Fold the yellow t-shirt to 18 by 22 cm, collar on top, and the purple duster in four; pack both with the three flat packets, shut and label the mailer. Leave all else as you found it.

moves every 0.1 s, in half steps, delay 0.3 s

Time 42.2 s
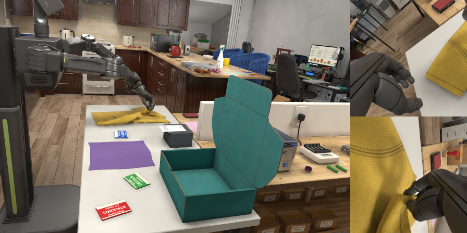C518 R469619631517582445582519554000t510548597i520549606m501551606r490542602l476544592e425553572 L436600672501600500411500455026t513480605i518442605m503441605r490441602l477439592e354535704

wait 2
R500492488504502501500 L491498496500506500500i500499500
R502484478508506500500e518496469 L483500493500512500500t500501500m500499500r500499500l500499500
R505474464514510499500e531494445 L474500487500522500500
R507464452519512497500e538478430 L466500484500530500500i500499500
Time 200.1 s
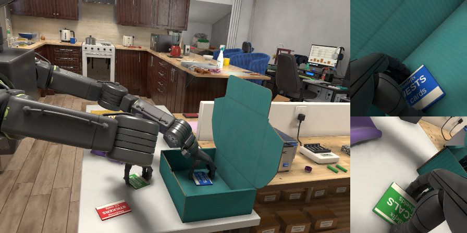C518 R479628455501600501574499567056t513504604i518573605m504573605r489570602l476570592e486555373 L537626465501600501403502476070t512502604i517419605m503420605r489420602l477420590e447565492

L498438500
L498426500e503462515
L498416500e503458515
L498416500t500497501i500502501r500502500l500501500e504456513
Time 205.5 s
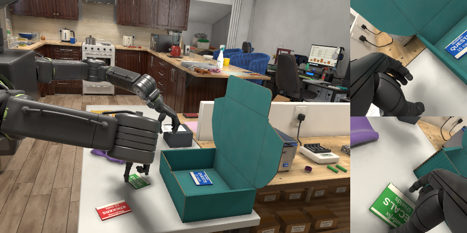C518 R479625454500600500574500567048t512498604i513580605m505537562r491534555l482533550e486553372 L502596495501600501403502474040t513487604i517434606m503434605r489434602l477432592e417549533

Rt498498498i500503498m500500501r500500501
R498500498
R500504498
R500508498
R502510498t502500500
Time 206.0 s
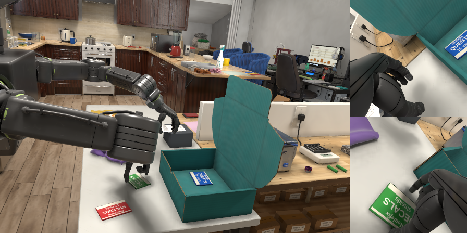C518 R479625454500600500575500567047t512499603i513580603m505536563r492533555l482533550e486553372 L502596495501600501403502474040t513487604i517434606m503434605r489434602l477432592e417549533

R502512498t502500500
R502512500t501500500
R500512500
hold
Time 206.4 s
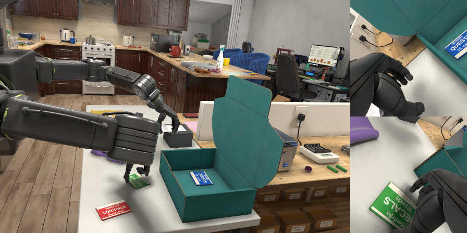C518 R480626454500600500575500567046t511499602i513580603m505537563r492534556l482533550e486554372 L502596495501600501403502474040t513487604i517434606m503434605r489434602l477432592e417549533

hold
hold
Rt500501499i500499499
Rt500504496i500496497
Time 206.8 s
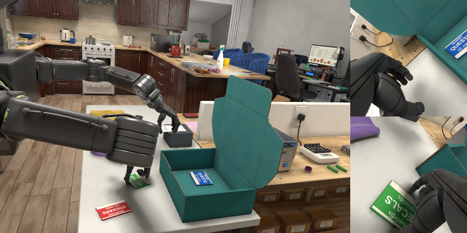C518 R480628454500600500574500567046t512499602i513580603m505537563r492534556l482533550e486556372 L502596495501600501403502474040t513487604i517434606m503434605r489434602l477432592e417549533

Rt500505500i500495500m500500499r500500499
Rt500507500i500493500m500500497r500500497l501500498
Rt500499499i500501499m500500499r500500499l501500500
Rt501502494i500498494m500500501r500500501l500500501
Rt500501499i500500501m500500501r500500501l500500501
Rt500505500i500495500m500500498r500501498l500501499
Rt500499499i500501499m500500499r500500499l500500499
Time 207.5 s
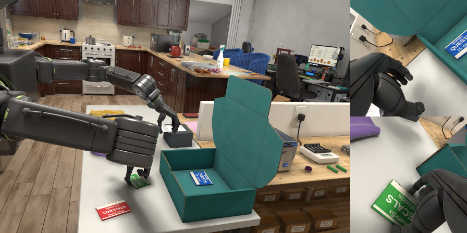C518 R480628454500600500575500567038t512504601i513574601m505537561r492534554l482533549e486556372 L502596495501600501403502474040t513487604i517434606m503434605r489434602l477432592e417549533

Rt500501496i500500497m500500501r500500501l500500501
Rt500501500i500500501m500500501r500500501l500500501
Rt500505499i500496500m500500498r500500498l500501498
Rl501500498
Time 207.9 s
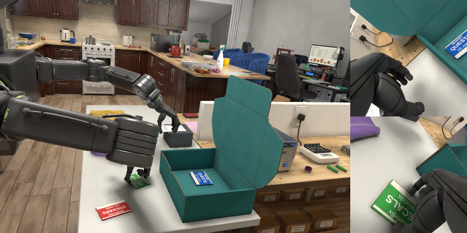C518 R480628454500600500575500567035t513506598i513572600m505537561r492534554l482533549e486556372 L502596495501600501403502474040t513487604i517434606m503434605r489434602l477432592e417549533

Rm500500497l501500498
Rm500500497r500500498l501500498
Rr500500498
Rm500500497r500500498l500500498
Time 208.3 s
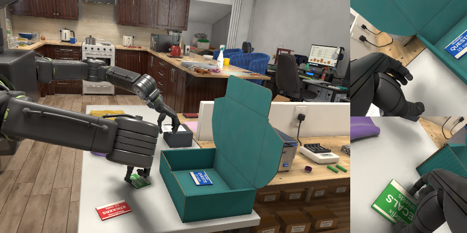C518 R480628454500600500575500567033t513509596i513571598m505537559r492534553l482533548e486556372 L502596495501600501403502474040t513487604i517434606m503434605r489434602l477432592e417549533

Rr500500498l500500498
Rm500500498
Rm500501498r500501498l500501499
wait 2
Rr500501499
hold
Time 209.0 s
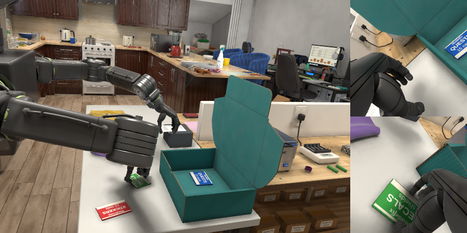C518 R480628454500600500575500567033t513509596i513571598m505537554r492534549l482534544e486556372 L502596495501600501403502474040t513487604i517434606m503434605r489434602l477432592e417549533

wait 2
R498496498
R498494498
R500488498
R500486498
R498482498
R498480498
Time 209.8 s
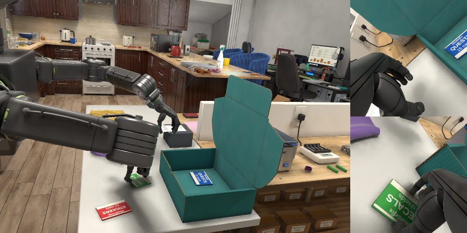C518 R480628454500600500575500567033t513509596i513571598m505538554r492535548l482534544e486556372 L502596495501600501403502474040t513487604i517434606m503434605r489434602l477432592e417549533

R498478498
R498476498
R498474500e502482502
R498474500e502482502
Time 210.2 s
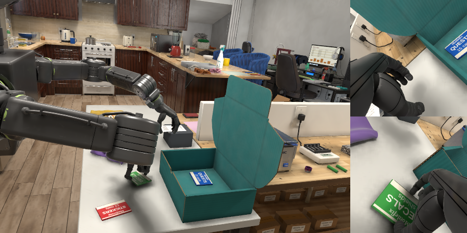C518 R480625454500600500574500567033t513509596i513571598m505538554r492535548l482534544e486554371 L502596495501600501403502474040t513487604i517434606m503434605r489434602l477432592e417549533

R498476498e502480500
R498478498
R498484498
hold
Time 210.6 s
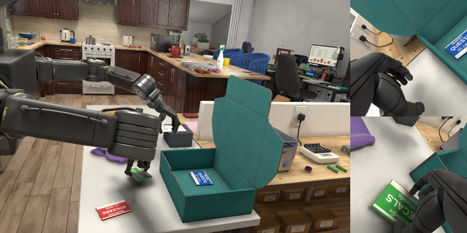C518 R480621454500600500575500567033t513509596i513571598m505538554r492535548l482534544e486551371 L502596495501600501403502474040t513487604i517434606m503434605r489434602l477432592e417549533

hold
hold
R500488498500502500500 L490498508m500501500
R500476498 L480498519t500499500i500501500r500501500l500501500
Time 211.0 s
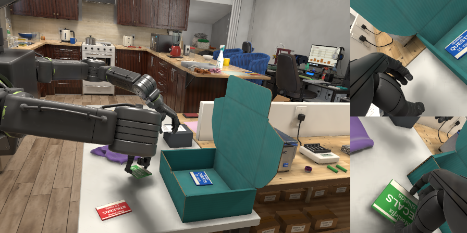C518 R480619454500600500574500567033t513509596i513571598m505538554r492535548l482534544e487549371 L502596495501600501403502474040t513487604i517434606m503434605r489434602l477432592e417549533

R502462498500504500500 L467498533500498500500
R504450501500504500500 L457498543r500502500l500502500
R506446501500506500500 L452498548500496500500t500495500i500503500m500502500
R510448502500506500500 L452498548t500499500i500502500
R512452500500506500500 L455498544500496500500t500496500i500503500
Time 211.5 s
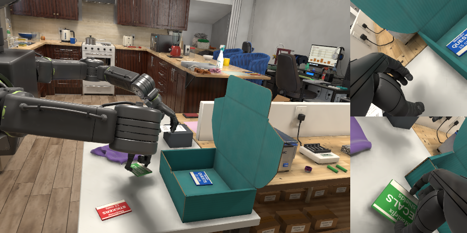C518 R481615454500600500575500566033t513509596i513571598m505538554r492535548l482534544e487547370 L499596499501600501404502473039t513486604i517435606m503435605r489434602l477433592e411549535

R516460501500506500500e500468498 L458500539t500501500r500501500l500501500
R520464502500506500500e500472500 L459500533500498500500i501500500
R524472502500508500500 L462500529t500501500i501500500m500501500r500501500l500501500
R532476504500510500500 L465500526r500501500
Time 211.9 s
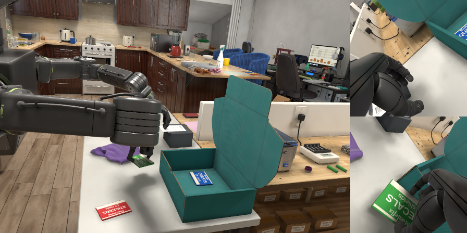C518 R482607455500600500578500563033t513509596i513571598m505538554r492535548l482534544e487542370 L492596507502600500404502472034t513483604i517437606m503437605r489436602l477434592e402549539

R544480506500510498500 L465502522i500501500r500501500l500501500
R553482510500510498500 L468502520t500499500m500501500
R563482512500512500500 L468502518t500498500m500501500r500501500l500502500
R569484513500512500500 L470502517t500496499i500503499
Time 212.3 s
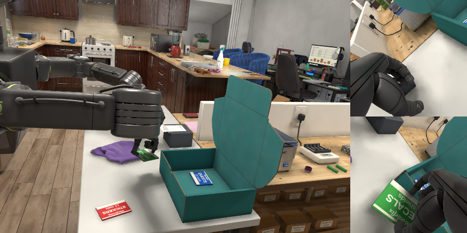C518 R486603455500600500580500560033t513509596i513571598m505538554r492535548l482534544e487539370 L486597511502600500404502471034t513484604i518438606m503437605r489437602l477435591e396548541

R573486512500512500500 L473502515t500498500i500501500m500501500r500502500
R573490512500512498500e497494514 L477502512r500501500
R571492511502512498500 L482502511e479500504
R569494511502512498500 L486500508
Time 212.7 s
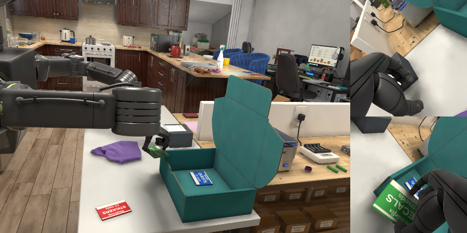C518 R497600458500600499584501554033t513509596i513571598m505538554r492535548l482534544e487539372 L481597515502600500404502471030t513482604i518440605m504439605r489438602l477437591e389547542

R569496511500512498500 L488496508
R571502511500512498500 L491498504
R573506512500512498500 L493498503
R575510512500512498500 L493500503
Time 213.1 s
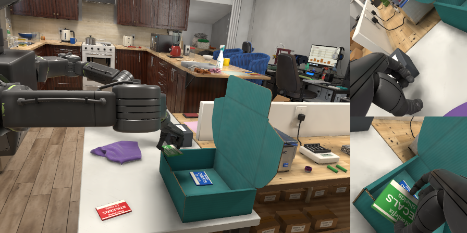C518 R508599460500600500587500549033t513509596i513571598m505538554r492535548l482534544e486538374 L478598517502600500404502471030t513482604i518439606m504439605r489439602l477437591e386547543

R573512512500512498500 L493498503
R570514509502512498500 L493498503
R563516510502512498500 L493498503
R551518508502512498500
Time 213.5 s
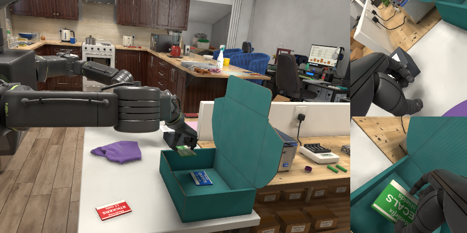C518 R521600463500600499591500542033t513509596i513571598m505538554r492535548l482534544e486541380 L477598518502600500404502471030t513482604i518439606m504439605r489439602l477437591e385547543

R542520506500512498500 L496498501
R530526504500510498500 L496498501
R520530502 L494498501
R512538502e492524523 L494498501
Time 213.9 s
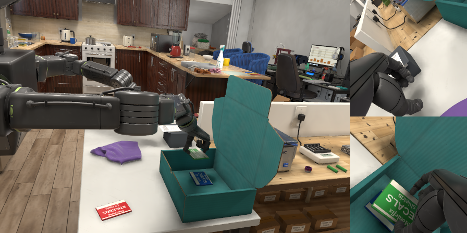C518 R531603464500600500593500537033t513509596i513571598m505538554r492535548l482534544e485544384 L476598519502600500404502471030t513482604i518439606m504439605r489439602l477437591e384547543

R508548500e492524523 L494498501
R508558500 L494498501
R506566499
R504568499 L494500499
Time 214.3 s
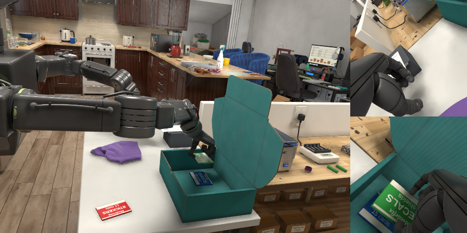C518 R535608465500600500594500533033t513509596i513571598m505538554r492535548l482534544e483548389 L476598520502600500404502471030t513482604i518439606m504439605r489439602l477437591e383547543

R500564500 L494498499
R500552498
R498540498
Ri501497499
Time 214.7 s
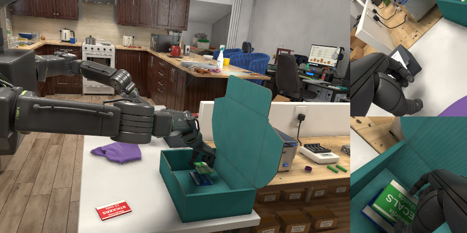C518 R537618466500600500594500533033t513509596i513571598m505538554r492535548l482534544e482553392 L475598520502600500404502471030t513482604i518439606m504439605r489439602l477437591e382547543

R498510498 L498498498
hold
hold
hold
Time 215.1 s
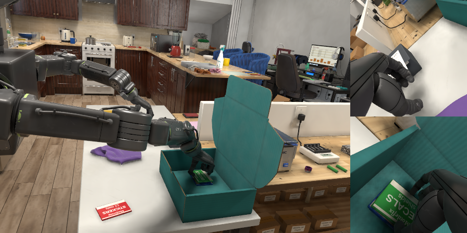C518 R537626466501600500594499533033t513509596i513571598m505538554r492535548l482534544e480558394 L475598520502600500404502471030t513482604i518439606m504439605r489439602l477437591e382547543

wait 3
R497496495 L499498496
hold
Ri499498500
hold
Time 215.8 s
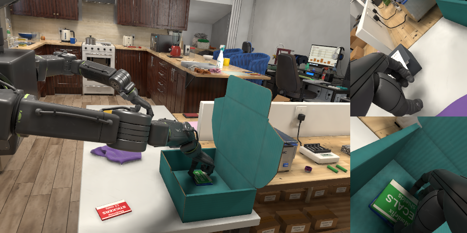C518 R537626466501600500594499533033t513508596i513571598m505538554r492535548l482534544e480558394 L475598520502600500404502471030t513482604i518439606m504439605r489439602l477437591e382547543

R498498498
hold
Rt500502500
Rt500501500i500499500
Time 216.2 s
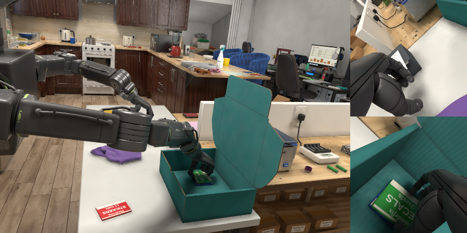C518 R537626466501600500594499533033t513509596i512571598m505538554r492535548l482534544e480558394 L475598520502600500404502471030t513482604i518439606m504439605r489439602l477437591e382547543

Rt500499501i500501501
Rt500498502i500502502
Rt500497503i500503503
Rt500495504i500504503m500499504r500500502l500499503
Rt500495503i500504502m500500505r500497503
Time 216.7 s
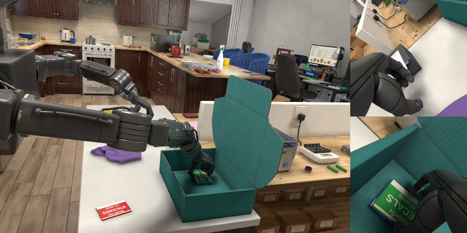C518 R537626466501600500594499533034t513508596i512572598m505538554r492535548l482534544e480558394 L475598520502600500404502471030t513482604i518439606m504439605r489439602l477437591e382547543

Ri500503501m500500505r500499505
Rt500496502i500503502m500500505
Rt500497503i500503503r500501503l500500501
Rr500500502l500500501
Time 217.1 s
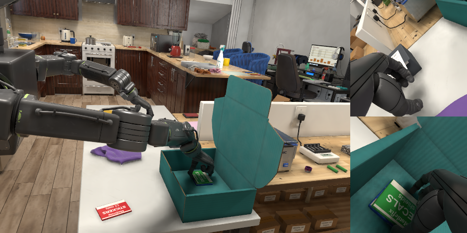C518 R537626466501600500594499533041t513503601i512577602m505537558r492534551l482533547e480558394 L475598520502600500404502471030t513482604i518439606m504439605r489439602l477437591e382547543

Rt500498501m500500501l500500501
Rr500500501l501500502
Rt500499500
R498496498r500500501l500500501
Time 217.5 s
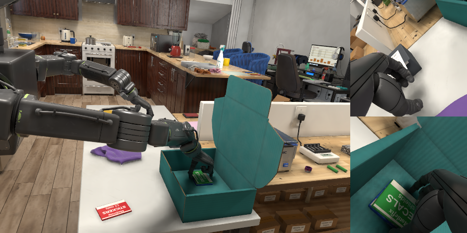C518 R537626466501600500594499533047t512499603i512580605m505537562r492534554l482533548e480558394 L475598520502600500404502471030t513482604i518439606m504439605r489439602l477437591e382547543

R498494498l500500501
hold
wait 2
R497478495500498500500
R497454495500496500500
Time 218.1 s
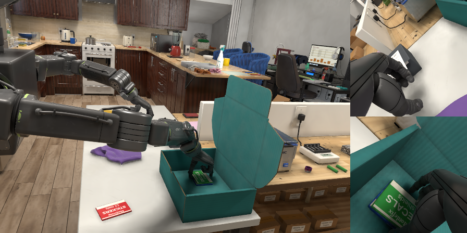C518 R537626466501600500594499533048t512498603i512580605m505537562r492534556l482533550e480558394 L475598520502600500404502471030t513482604i518439606m504439605r489439602l477437591e382547543

R495422495500492500500
R491402494500488500500e520444471
R488402490500486502500e518442467
R484416487500484502500e515450464
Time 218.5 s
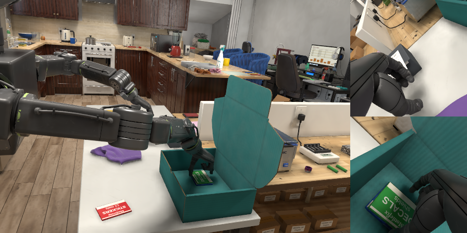C518 R537621466501600500594499534048t512498603i512580605m505537562r492534556l482533550e481556393 L475598520502600500404502471030t513482604i518439606m504439605r489439602l477437591e382547543

R479438484500476502500e514464460
R475456481500468500500e513476454
R468470474500462500500e513480443
R461476468502460500500
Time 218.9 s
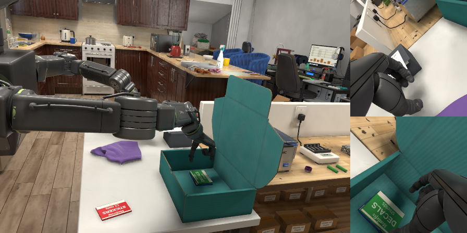C518 R534606464500600500590500543048t512498603i512580605m505537562r492534556l482533550e485546385 L475598520502600500404502471030t513482604i518439606m504439605r489439602l477437591e382547543

R454480461500460502500
R449482458500460502500
R445486455500460502500
R442488452500460500500
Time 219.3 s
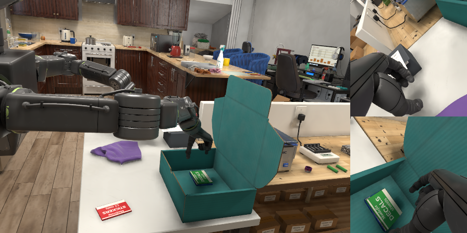C518 R530602461501600500580499559048t512498603i512580605m505537562r492534556l482533550e486543377 L475598520502600500404502471030t513482604i518439606m504439605r489439602l477437591e382547543

R442492452500460502500
R442492452500458502500e496490436
R444496453500458502500
R445498455502458502500
